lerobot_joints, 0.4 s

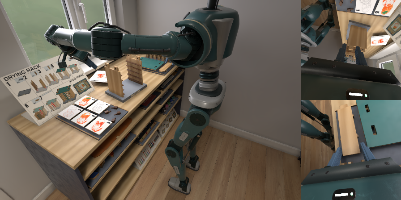R joints 37 66 -63 58 130 -76 61, 396 -425 28, 1 71 -71, 100 0 0, 58. L joints 119 63 -125 78 -40 84 89, 475 342 308, -8 -57 -82, 99 -14 0, 28. Torso joints 481. Base. Camera -155 846 654, 41 -69 -60, -87 -50 -2
{"right_j1.pos": 37.1, "right_j2.pos": 65.6, "right_j3.pos": -63.5, "right_j4.pos": 58.4, "right_j5.pos": 130.4, "right_j6.pos": -76.0, "right_j7.pos": 61.3, "right_grip.pos": 52, "left_j1.pos": 118.9, "left_j2.pos": 62.6, "left_j3.pos": -124.7, "left_j4.pos": 77.9, "left_j5.pos": -40.3, "left_j6.pos": 83.8, "left_j7.pos": 89.1, "left_grip.pos": 26, "t1.pos": 480.8, "forward.pos": 0.0, "left.pos": 0.0, "turn_left.pos": 0.0}

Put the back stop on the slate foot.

{"right_j1.pos": 37.1, "right_j2.pos": 65.6, "right_j3.pos": -63.5, "right_j4.pos": 58.3, "right_j5.pos": 130.3, "right_j6.pos": -76.0, "right_j7.pos": 61.2, "right_grip.pos": 16, "left_j1.pos": 118.9, "left_j2.pos": 62.6, "left_j3.pos": -124.7, "left_j4.pos": 77.9, "left_j5.pos": -40.3, "left_j6.pos": 83.8, "left_j7.pos": 89.1, "left_grip.pos": 26, "t1.pos": 480.8, "forward.pos": -0.2, "left.pos": 0.2, "turn_left.pos": 0.0}
